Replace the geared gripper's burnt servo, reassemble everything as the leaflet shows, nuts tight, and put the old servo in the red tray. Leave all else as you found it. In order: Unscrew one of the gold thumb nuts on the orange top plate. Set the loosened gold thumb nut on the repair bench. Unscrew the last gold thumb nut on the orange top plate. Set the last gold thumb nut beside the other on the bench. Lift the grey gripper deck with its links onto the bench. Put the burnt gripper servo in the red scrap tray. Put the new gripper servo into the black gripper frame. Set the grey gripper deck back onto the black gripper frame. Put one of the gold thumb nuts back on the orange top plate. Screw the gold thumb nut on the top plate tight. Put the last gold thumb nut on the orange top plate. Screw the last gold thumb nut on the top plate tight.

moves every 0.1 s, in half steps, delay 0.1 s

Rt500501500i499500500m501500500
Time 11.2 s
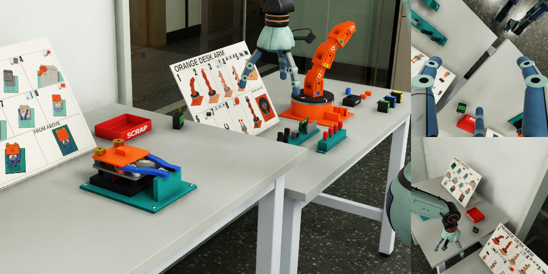C521 R548616644499600500459499409142t500418647i571541647m429541647e599505593

Rt500512500i490494500m510494500
hold
Rt500510499i491495499m509495499
Rt500507499i491495499m509495499
Rt500506500i490495500m510495500
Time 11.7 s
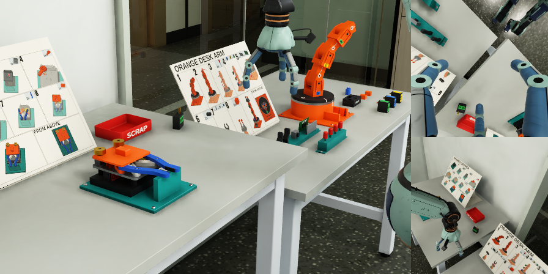C521 R548616644499600500459499409121t500431647i559534647m441534647e599505593

Rt500505500i490494500m510494500
Rt500506500i489494500m511494500
Rt500507500i490494500m510494500
Rt500508500i490494500m510494500
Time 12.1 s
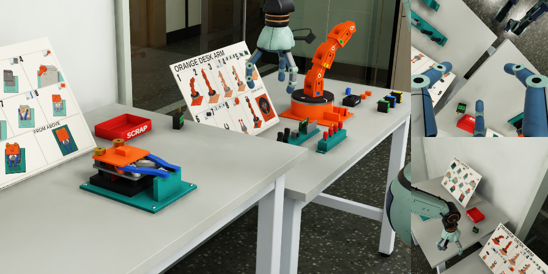C521 R548616644499600500459499409097t500439646i547527647m453527647e599505593

Rt500508500i490494500m510494500
Rt500509500i490494500m510494500
Rt500509500i490494500m510494500
Rt500511500i490494500m510494500
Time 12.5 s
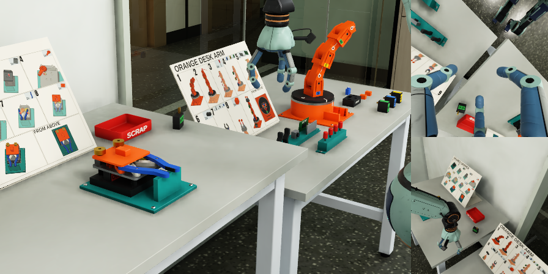C521 R548616644499600500459499409072t500449647i535520647m465520647e599505593

Rt500512500i490494500m510494500
Rt500512500i491495500m509495500
Rt500512500i495497500m505497500
Rt500512500i497498500m503498500
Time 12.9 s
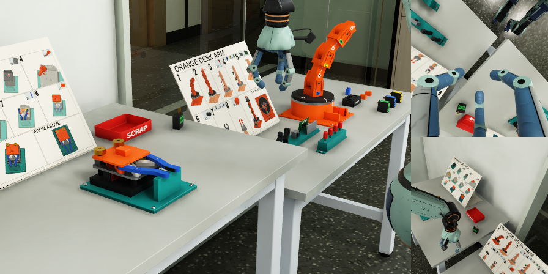C521 R548616644499600500459499409045t500464647i524514647m476514647e599505593

Rt500502500i496498499m504498499
Rt500506498i489494496m511494496
Rt500503499i497498499m503498499
Rt500509498i492495497m508495497
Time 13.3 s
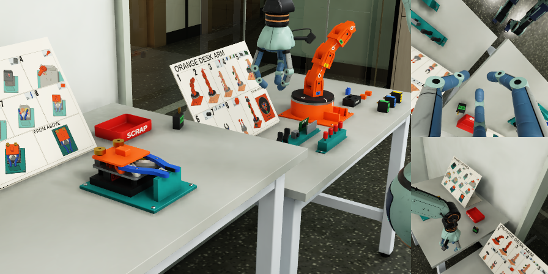C521 R548616644499600500459499409029t500472646i517510645m483510645e599505593

Rt500502501i505503502m494503502
hold
hold
Ri503502501m497502501
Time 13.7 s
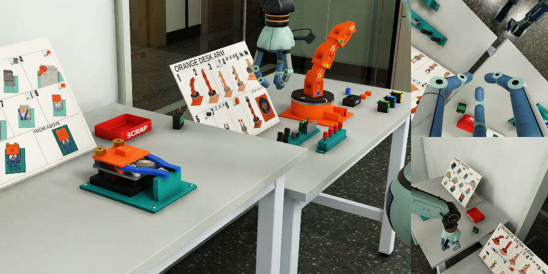C521 R548616644499600500459499409031t500476646i519511646m480511646e599505593

B500503498
B501508496
B502514493
B502519491
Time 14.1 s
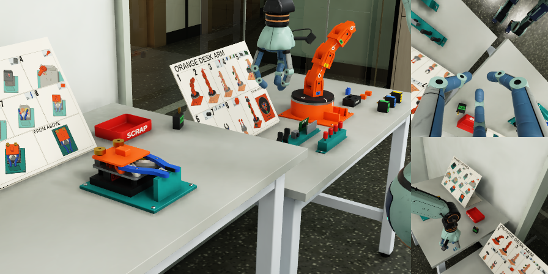C521 R547616643499600499459499409033t500475646i521512646m478512646e598505590

B502524488
B503527486
B503530485
B503533484
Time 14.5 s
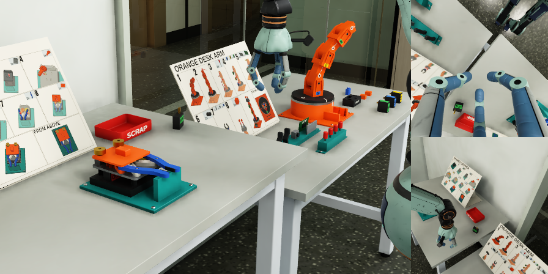C521 R544616636499600500455499411033t500475646i521512646m478513647e593505581

B504534482
B504536481
B504536482
B504534483
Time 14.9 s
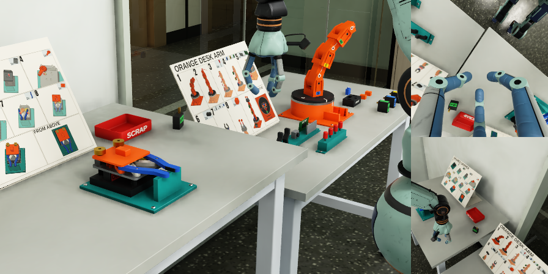C521 R540616627499600500450499413033t500475646i521512646m478513647e585505569

B504533483
B503531484
B503527486
B502523488
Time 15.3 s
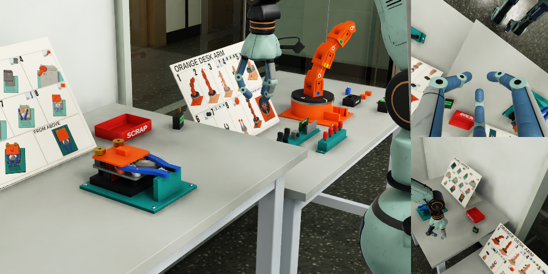C521 R535616618499600500446499416033t500475646i521512646m478513647e578505559

B502519490
B501514493
B501509495
B501504498
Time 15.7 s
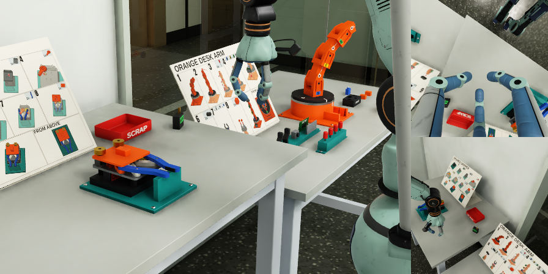C521 R533616614499600500444499417033t500475646i521512647m478513647e575505554

B502504500
B505508500
B510514500
B515520500
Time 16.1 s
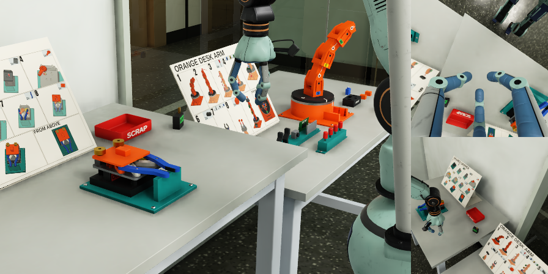C521 R531616613499600500443499418033t500475646i521512647m478513647e571505553

B518525500
B521529500
B523532500
B524534500
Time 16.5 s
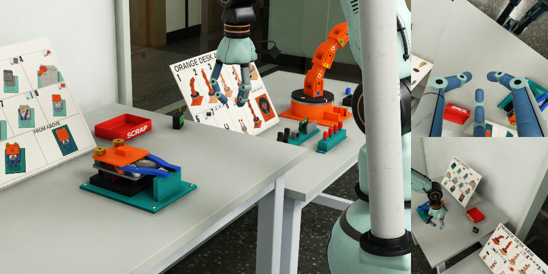C521 R517616608499600500444499417033t500475646i521512647m478513647e557505548

B525535500
B525535500
B523532500
B522530500
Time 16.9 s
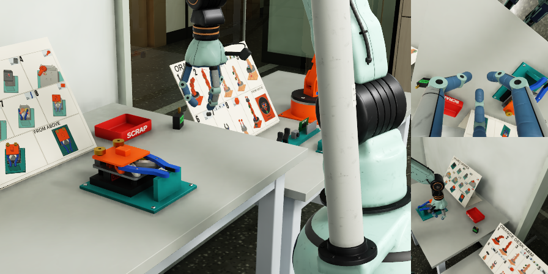C521 R499616602499600500444499417033t500475646i521512647m478513647e539505541

B519527500
B516523500
B513518500
B509512500
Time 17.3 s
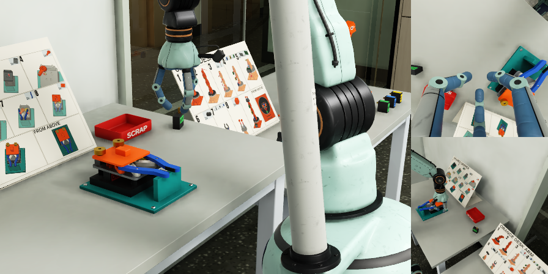C521 R486616597499600500444500417033t500475646i521512647m478513647e527505537

B505506500
hold
hold
hold
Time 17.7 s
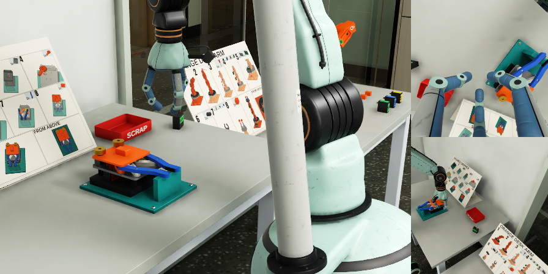C521 R483616596499600500444499417033t500475646i521512647m478513647e525505536

hold
R498500498500504500500
R491500493500528500500
R482500485500558500500
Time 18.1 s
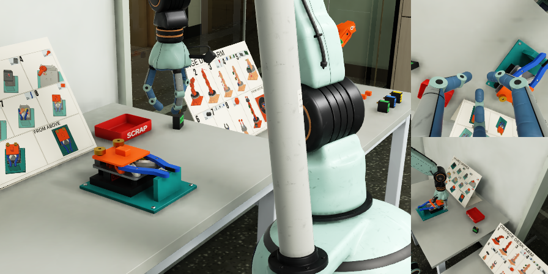C521 R483616596499600500440499420033t500475646i521512647m478513647e525505536

R474498480500580500500
R471498478500592500500
R469498476500598500500
R469500476500600500500
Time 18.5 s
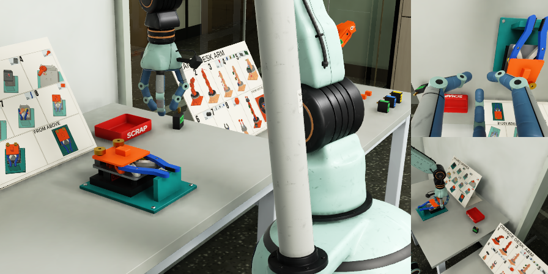C521 R477616591500600500405500470033t500475646i521512647m478513647e524505535

R469500476500600500500
R469498476500600502500
R469498476500600502500
R469498476500600500500
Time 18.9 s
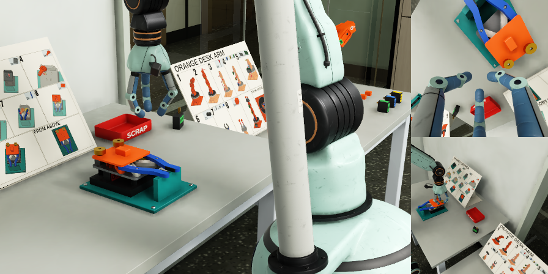C521 R470616585500600500411500545033t500475646i521512647m478513647e522505533

R469498476500600500500
R469500476500600502500
R469500476500600502500
R469500476500602500500
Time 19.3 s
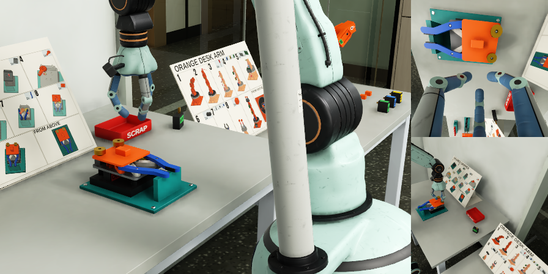C521 R464616580500600500466500594033t500475646i521512647m478513647e520506533

R469500478502600500500
R469502476502600502500
R469502476500600502500
R471504476500600502500
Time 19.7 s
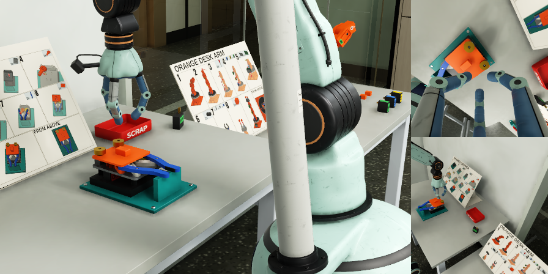C521 R457616575500600500541500591033t500475646i521512647m478513647e517506532

R469508476500600500500
R471512476500600500500
R473516478502600502500
R474520480502598502500
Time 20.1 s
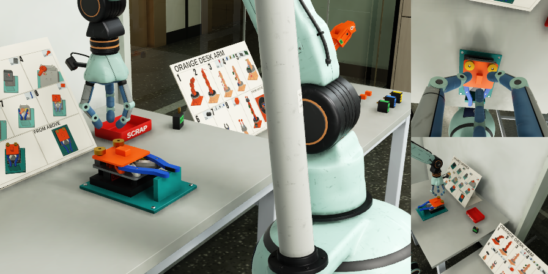C521 R450618569500600500593500537033t500475646i521512647m478513647e513508532

R482524487500588502500
R489526492500574502500
R497524496500548500500
R498520498500522500500
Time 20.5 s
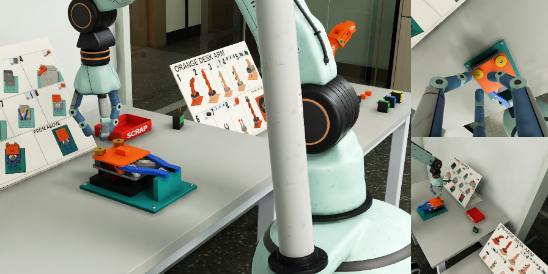C521 R447623567500600500597500477033t500475646i521512647m478513647e509510533

R500512500500508500500
hold
hold
hold
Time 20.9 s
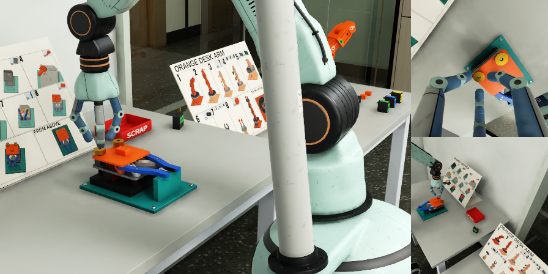C521 R447625567500600500596500471033t500475646i521512647m478513647e509511533

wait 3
R498516498
R498530498
R498528500
R500518500
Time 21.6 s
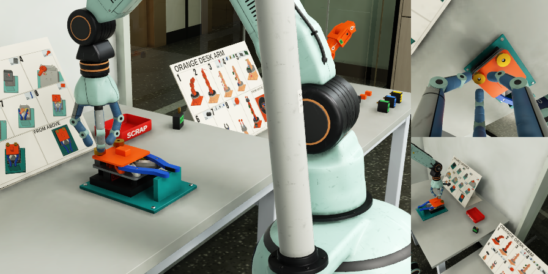C521 R446629566501600500596499472033t500475646i521512647m478513647e506512534

R500510500
hold
R500500500
hold
Rt500505500i496497500m504498500
hold
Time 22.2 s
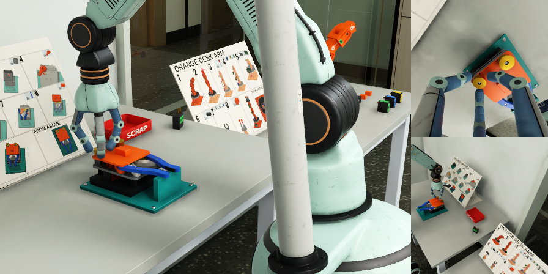C521 R446631566500600500596500472033t500476646i521512647m478513647e506513534

Rt500505500i496497500m504497500
R500500500500498500500t500505500i496498500m504497500
R500500500500496500500t500504500i496498500m504497500
Rt500501500i499500500m501500500
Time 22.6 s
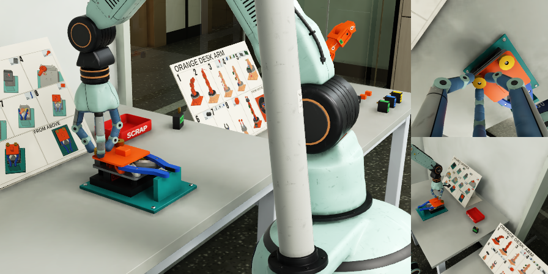C521 R446631566500600500596500473023t500481647i517510647m482510647e506513534

R500500500500498500500t500506497i492495496m508496496
R500500500500498500500t500512494i485491491m516491491
R500500500500488500500t500516491i480488487m521488487
R500500500500448500500t500515492
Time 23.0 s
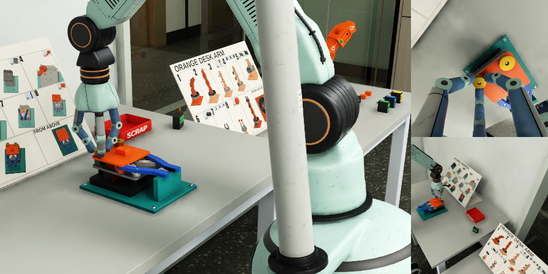C521 R446631566500600500597500475020t500483646i515509646m484509646e506513534

R500498500500408500500m519489489
R500498500500388500500i482488489
R500498500498384500500
R500498500498384498500
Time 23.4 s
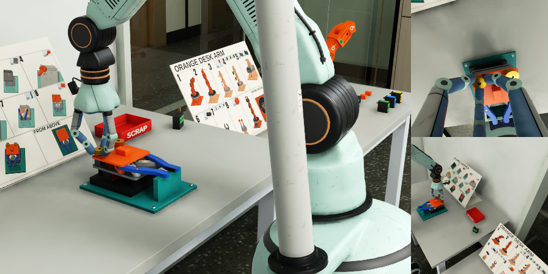C521 R446631566500600500590500544019t500483646i514510646m484509646e506513534

R500498500500386500500
R500498500500384500500i483487489
R500498500500384500500
R500498500500384498500
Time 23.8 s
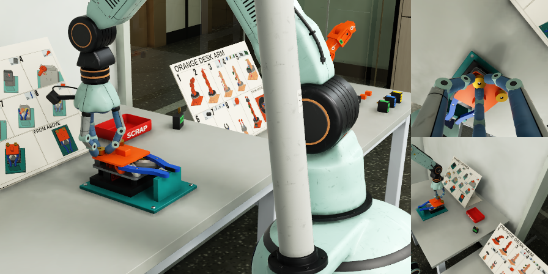C521 R446631566500600500524500597019t500483646i514509646m484509646e506513534

R500498500500384498500
R500498500498384500500
R502498500498384500500
R500498500500384498500
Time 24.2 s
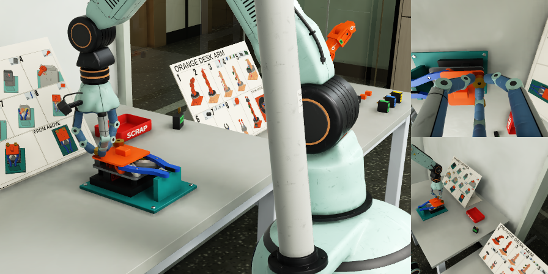C521 R446631566500600500440500580019t500483646i515509646m485509646e506513534

R500498500500384498500
R500498500500382500500
R500498500500384500500
R500498500500384498500
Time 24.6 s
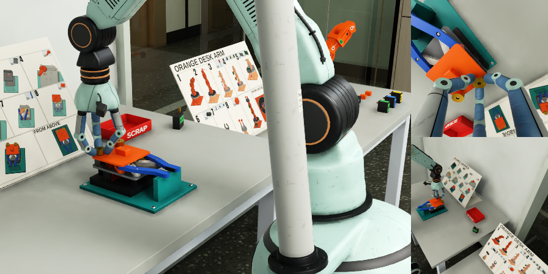C521 R446631566500600500400500504019t500483646i515509646m485509646e506512534

R500498500500384498500i483487489m518489489
R500498502498384498500
R500498502498384498500
R500498500500384500500
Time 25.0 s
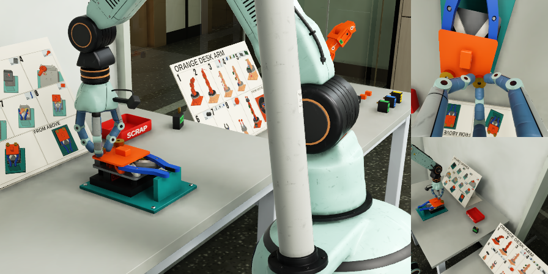C521 R446631566500600500434500425019t500483646i515509646m485509646e506513534

R500498500500384500500
R500498500500384500500
R500498502500392500500
R500498502500432500500
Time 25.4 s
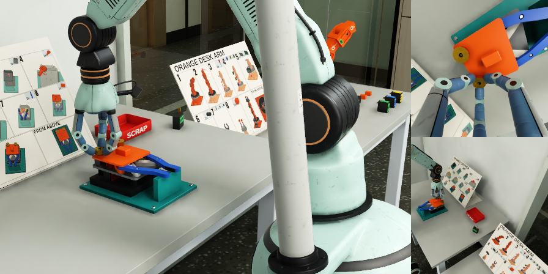C521 R447631566500600500516500401019t500483646i515509646m485509646e506512534

Ri484486489m518488489
hold
R500498500500500500500
hold
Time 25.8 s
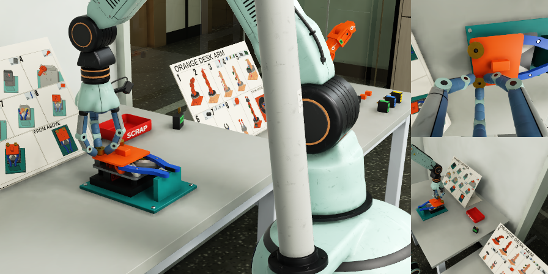C521 R447631566500600500535500406019t500483646i515508646m485509646e506512534

Rt500512494i487490492m514491492
R500498500500502500500t500504498i496496498m505497498
R500498502500512500500t500499500i501501500m499501500
R500494502500552500500t500497500i503502500m497502500
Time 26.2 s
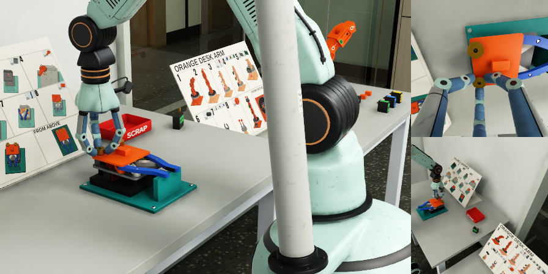C521 R447631566500600500531500405021t500482646i516509646m484510646e506512534

R500492500500594500500t500496500i503502500m497501500
R500496500500612500500
R500500500502616500500
R500500500502618500500t500499500i501501500m499501500
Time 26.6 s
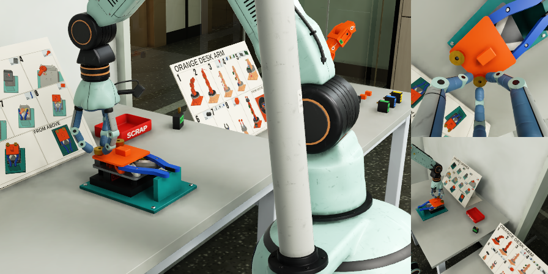C521 R446630566500600500454500411028t500478646i519511646m481511646e507512534

R500500498500616502500t500499500i501501500m499501500
R500500500500614502500m499501500
R500500500500616500500
R500500500500616500500i501500500m499500500
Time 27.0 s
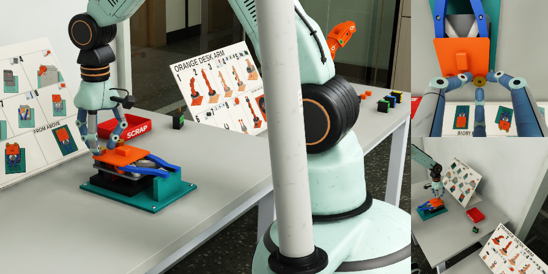C521 R447630566500600500402500479030t500477646i520512646m480512646e507512534

R500500500500618502500
R500500500500618502500
R500500500500616500500
R500500500500616500500
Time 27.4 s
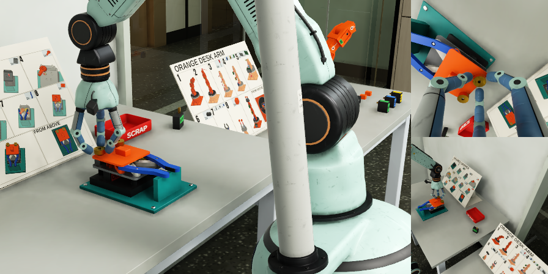C521 R447630566500600500423500564031t500477646i521512646m479512646e507512534

R500500500502616500500
R500500500502616502500
R500500500500616502500
R500500500500616502500
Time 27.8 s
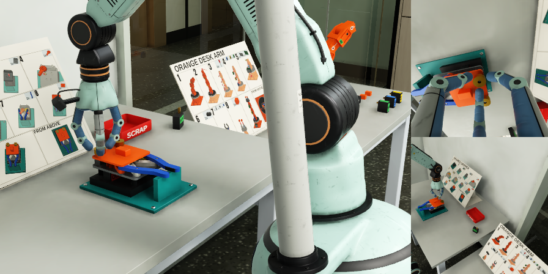C521 R446630566500600500501500600031t500477646i521512646m479512646e507512534

R500500500500616500500
R500500500500616500500
R500500500502616500500
R500500500502616500500
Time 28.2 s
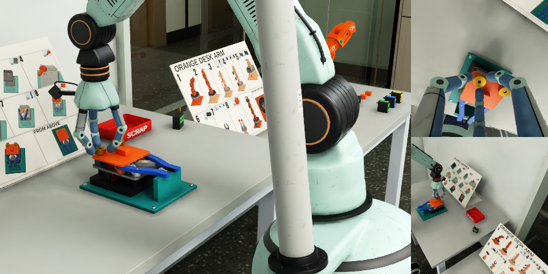C521 R446630566500600500578500562031t500477646i521512646m480512646e506512534

R500500500502616502500
R500504500500616502500
R500506500500608500500
R500504500500566500500
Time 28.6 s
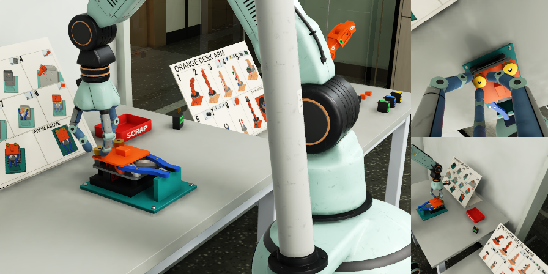C521 R446631566500600500598500481031t500477646i521512646m480512646e506512534

R500502500500524500500
hold
hold
Rt500504500i496498500m504498500
R500500500500498500500
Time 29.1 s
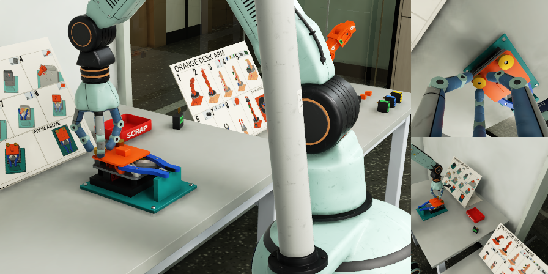C521 R447631566500600500596500471031t500477646i521512646m480512646e506513534

R500500500500496500500i496498500m504498500
R500500500500496500500t500504500i496498500m504498500
Ri496498500m504498500
R500500500500490500500t500501499i497498498m503498498
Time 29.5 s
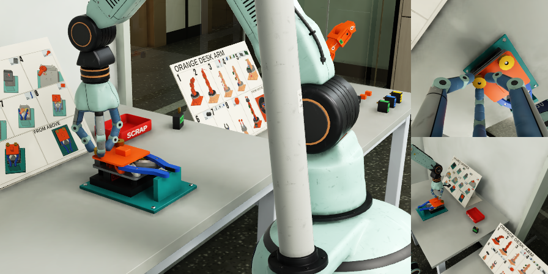C521 R446631566500600500596500473022t500481646i517510647m483510647e506513534

R500500500500448500500t500507496i489494494m511494494
R500500500500406500500t500513493i482490489m518490489
R500498500500388500500t500515493i481488488m520489488
R500498500500384500500
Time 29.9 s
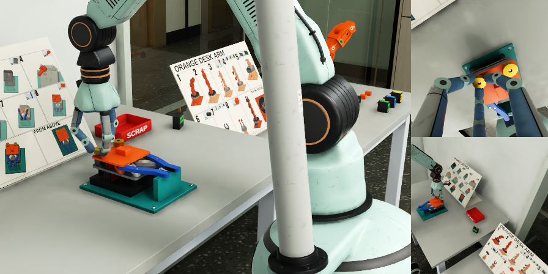C521 R446631566500600500598500521019t500482645i515509646m484508646e506512534

R500498498500384498500i482489489
R500498498500384498500
R500498500498384500500
R502498500498384500500
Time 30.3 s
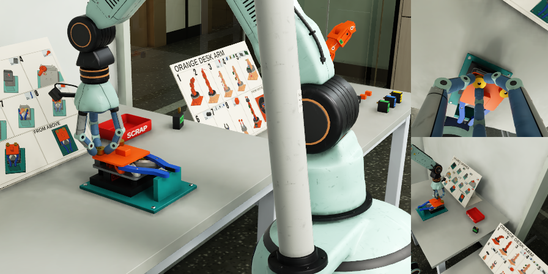C521 R446631566500600500545500590019t500483645i515508646m484508646e506513534

R502498500500384498500
R502498500500384498500
R502498500500384500500
R502498500500384500500
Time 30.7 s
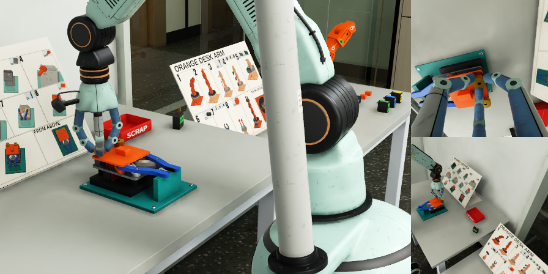C521 R446631566500600500459500591019t500483646i515508646m484508646e506512534

R502498500500384498500
R500498502500386498500
R500498502498382498500
R500498502500382498500
